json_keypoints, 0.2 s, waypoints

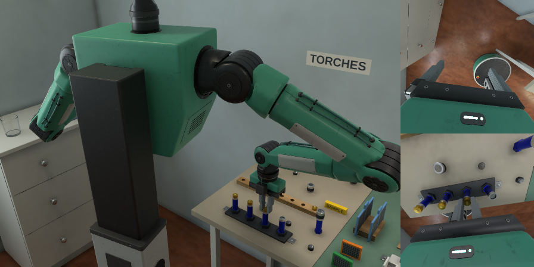R 244 -284 870, 0 0 -100, -25 -97 0, 18. L 453 479 993, 0 0 -100, 0 -100 0, 110. Base. Camera -763 -580 1661, 79 42 -44, 45 -89 -4
{"right": {"points": [244.1, -284.4, 989.5, 249.1, -265.9, 869.5, 239.8, -302.5, 869.5]}, "left": {"points": [453.2, 478.7, 1113.4, 453.0, 413.6, 993.5, 453.0, 543.6, 993.3]}, "base": [0.0, 0.0, 0.000]}

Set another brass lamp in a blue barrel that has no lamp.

{"right": {"points": [243.9, -284.4, 990.0, 248.4, -268.3, 870.1, 240.3, -299.9, 870.0]}, "left": {"points": [453.7, 478.7, 1113.2, 453.3, 413.5, 993.3, 453.3, 543.5, 993.1]}, "base": [-0.1, 0.0, 0.000]}
